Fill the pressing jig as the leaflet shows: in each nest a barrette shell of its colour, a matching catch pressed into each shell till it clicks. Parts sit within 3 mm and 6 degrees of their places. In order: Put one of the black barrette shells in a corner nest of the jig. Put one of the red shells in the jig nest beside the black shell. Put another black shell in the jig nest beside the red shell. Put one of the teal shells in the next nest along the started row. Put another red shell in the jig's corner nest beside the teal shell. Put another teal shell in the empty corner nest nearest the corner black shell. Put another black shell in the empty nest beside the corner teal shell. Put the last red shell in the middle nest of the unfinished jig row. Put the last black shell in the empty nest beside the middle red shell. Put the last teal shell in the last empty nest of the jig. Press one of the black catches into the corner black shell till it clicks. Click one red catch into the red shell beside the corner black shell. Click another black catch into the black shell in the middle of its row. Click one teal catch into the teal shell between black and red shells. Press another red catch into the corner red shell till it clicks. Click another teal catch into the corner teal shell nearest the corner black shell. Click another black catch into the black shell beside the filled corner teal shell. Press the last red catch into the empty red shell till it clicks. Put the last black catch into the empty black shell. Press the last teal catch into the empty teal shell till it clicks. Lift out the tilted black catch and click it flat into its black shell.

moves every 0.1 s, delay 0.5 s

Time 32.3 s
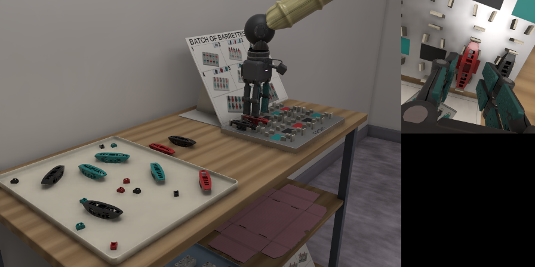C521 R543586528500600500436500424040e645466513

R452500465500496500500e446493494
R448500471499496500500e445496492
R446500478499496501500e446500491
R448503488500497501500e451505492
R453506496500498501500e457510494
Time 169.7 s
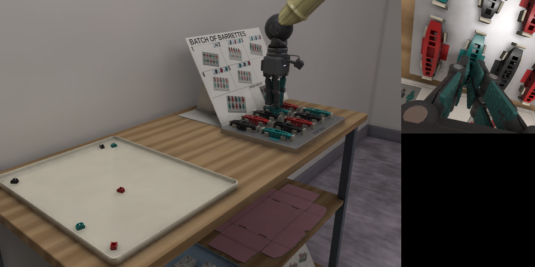C521 R562589556500600500435500424009e635448506

R499501500
R499500500
hold
R499500499
R500500498
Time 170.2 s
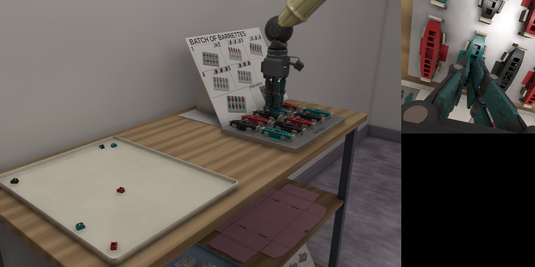C521 R562590556500600500435500424009e634449506

hold
R501499499
R501499500
hold
R500500500
hold
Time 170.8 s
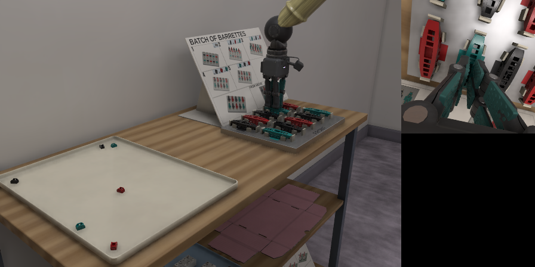C521 R562590556500600500435500424009e634449506

R499499501
R499499500
R499500499
R499501499
R500501499
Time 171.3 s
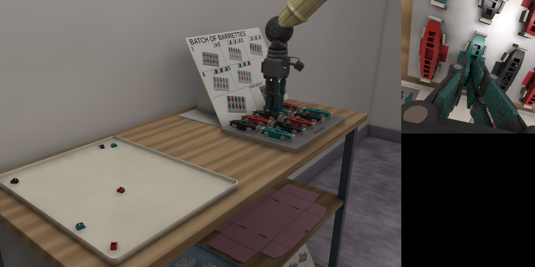C521 R563590556500600500435500424009e634449506

hold
hold
hold
hold
R500500499500501500510
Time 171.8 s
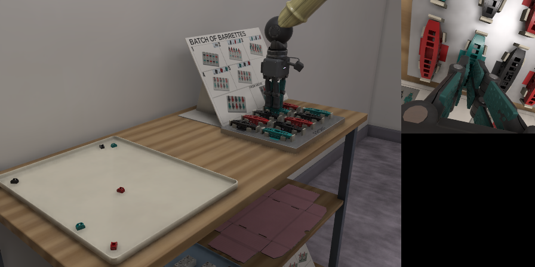C521 R562590556500600500435500424009e634449506

R500500499500501500506
R500500499500500500500
hold
R500498500
R500495499e505500500
R499494499
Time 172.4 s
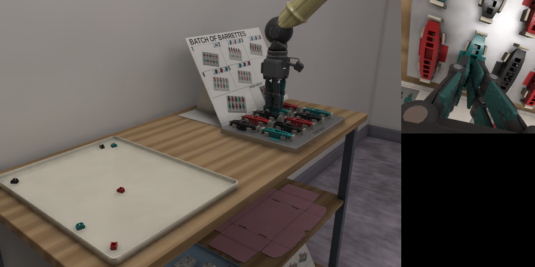C521 R562590556500600500435500424009e634449506

hold
R500498500
hold
hold
R500499499500500500485
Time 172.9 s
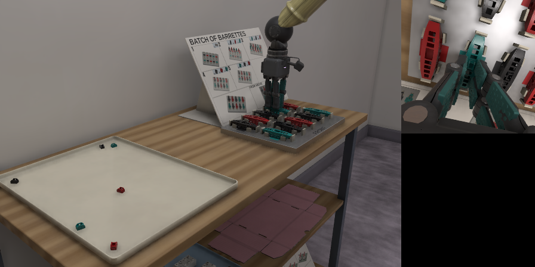C521 R562590556500600500435500424015e635449506

hold
hold
hold
R500501499
R499503499
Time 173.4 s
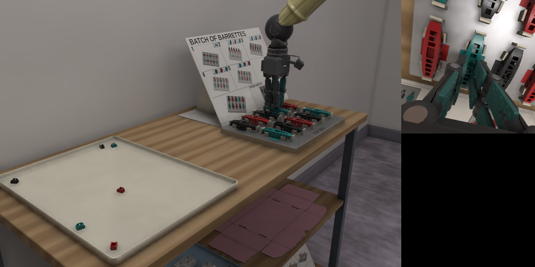C521 R562589556500600500435500424015e635449506

R499507499
R500513500
R500515500
hold
R501514500
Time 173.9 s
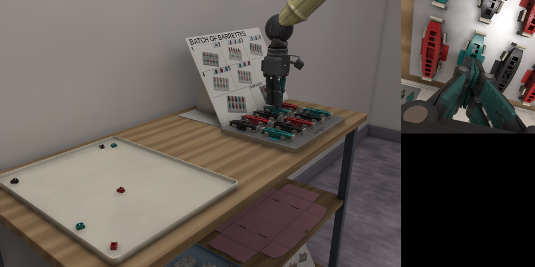C521 R562589556500600500435500424000e635449506

hold
hold
R501506500
R501499500
R501491500
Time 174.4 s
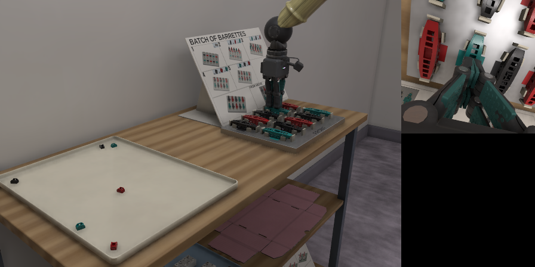C521 R562590555501600500435500424000e634449507

R499483498e508492495
R493481490e503490494
R485485481e493487493
R474489470500499500500e482484492
R466492461e473483490
R461496455500499500500e465484489
